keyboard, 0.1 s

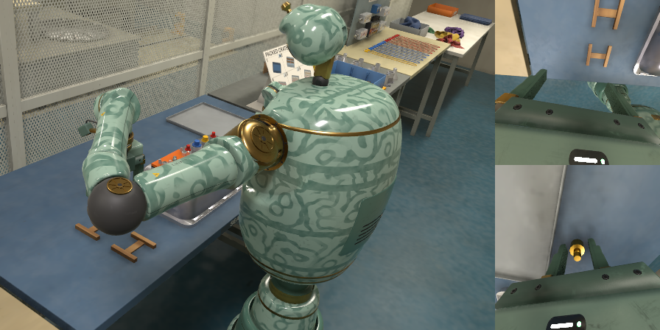R 193 827 1680, 1 100 0, 100 -1 -1, 40. L -207 628 927, 0 100 0, 64 0 77, 110. Base. Camera 839, 7 48 87, 99 -15 0

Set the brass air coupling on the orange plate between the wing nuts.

R> x24
